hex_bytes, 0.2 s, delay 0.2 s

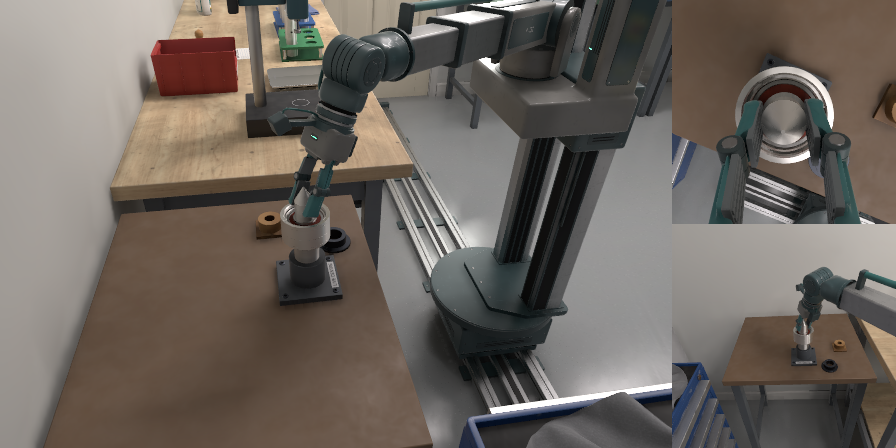R -51 454 687, -34 91 -23, -56 0 83, 31. Camera 628, 0 59 81, 100 0 0

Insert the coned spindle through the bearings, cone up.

80080080080080080079A
